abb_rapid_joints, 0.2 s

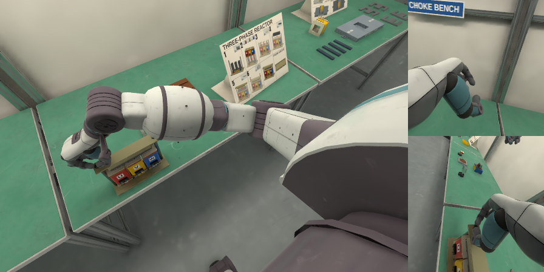R joints 53 29 -57 118 46 -74 9, 540 78 933, 0 0 -100, 50 86 0, 0, tips 24 43 135, 28 70 136, 9 56 87. L joints 100 83 -98 103 36 -14 99, 758 480 1145, 52 -52 -67, -84 -43 -32, 18, tips 24 -31 134, 25 -86 135, 8 -54 93. Torso joints 535. Base. Camera 128 -41 1500, 45 -32 -83, -58 -82 0
T_ROB_R: MoveAbsJ [53.3,28.7,-56.8,117.7,45.9,-73.6,8.5], vmax, fine, tool0;
T_ROB_R: g_MoveTo 0.0;
T_ROB_R: Set_thumb [23.8,42.9,134.5];
T_ROB_R: Set_index [27.5,70.1,136.0];
T_ROB_R: Set_middle [8.9,55.8,86.7];
T_ROB_L: MoveAbsJ [99.6,82.8,-97.6,103.4,36.0,-13.9,99.1], vmax, fine, tool0;
T_ROB_L: g_MoveTo 18.0;
T_ROB_L: Set_thumb [24.0,-31.4,133.6];
T_ROB_L: Set_index [25.3,-85.5,134.7];
T_ROB_L: Set_middle [8.4,-54.0,92.8];
Set_torso [535.4];
Set_base [0.0,0.0,0.0];

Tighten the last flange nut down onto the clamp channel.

T_ROB_R: MoveAbsJ [53.3,28.7,-56.9,117.8,45.7,-73.6,8.6], vmax, fine, tool0;
T_ROB_R: g_MoveTo 3.6;
T_ROB_R: Set_thumb [24.8,38.9,133.5];
T_ROB_R: Set_index [26.5,75.1,136.0];
T_ROB_R: Set_middle [9.0,55.8,86.0];
T_ROB_L: g_MoveTo 18.5;
T_ROB_L: Set_thumb [24.0,-30.7,133.5];
T_ROB_L: Set_index [25.0,-85.6,134.7];
T_ROB_L: Set_middle [8.4,-54.0,92.9];
